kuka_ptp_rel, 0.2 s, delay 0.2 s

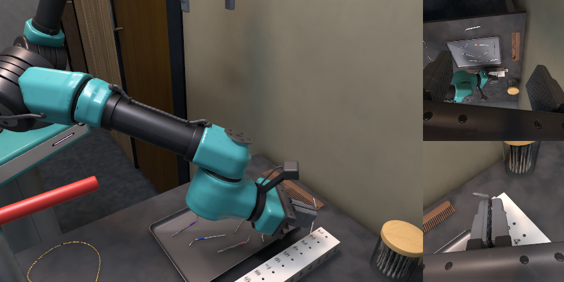R joints -12 75 41 55 10 100, 946 34 91, 79 48 -38, 52 -85 -1, 2. L joints -15 23 81 -18 78 -26, 623 250 409, 5 -5 -100, 71 71 0, 94. Camera 992 -433 530, -40 75 -53, 88 47 0

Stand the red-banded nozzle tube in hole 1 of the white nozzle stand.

R: GRIP(0.0)
